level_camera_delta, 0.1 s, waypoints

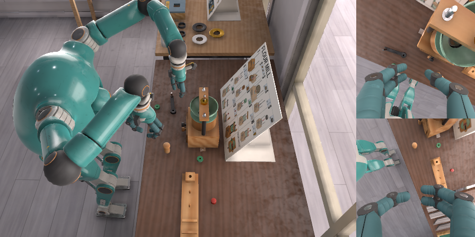R -143 876 627, 0 100 1, 95 0 -33, 19, tips 0 -19 129, 12 17 131, -12 17 130. L -31 1000 943, -1 100 1, 36 1 -93, 36, tips 0 27 145, 12 -26 147, -12 -26 147. Base. Camera 1221, -3 79 62, 100 3 0

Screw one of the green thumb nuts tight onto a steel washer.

R500500500501500500499t500500500i500500500m500500500 L469539522500432500501t500500500i500500500m500500500 B500500500
